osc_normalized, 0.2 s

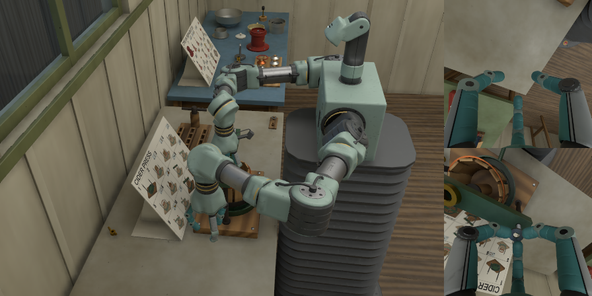R 400 127 1008, -1 -1 -100, 3 100 -1, 19, tips 0 -20 133, 15 8 132, -14 8 132. L 399 431 1045, 0 0 -100, -57 -82 0, 53, tips 0 35 147, 30 -18 146, -30 -17 147. Base. Camera 222 1232 1926, 13 -79 -60, -99 -15 -2

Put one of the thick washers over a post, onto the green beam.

[0.004, 0.010, -0.012, -0.005, -0.002, 0.004, 0.93, 0.000, 0.000, 0.000, 0.000, 0.000, 0.000, 0.000, 0.000, 0.000, 0.001, -0.004, 0.001, 0.000, 0.000, 0.000, 0.25, 0.000, 0.000, 0.000, 0.000, 0.000, 0.000, 0.000, 0.000, 0.000, 0.000, 0.000, 0.000]
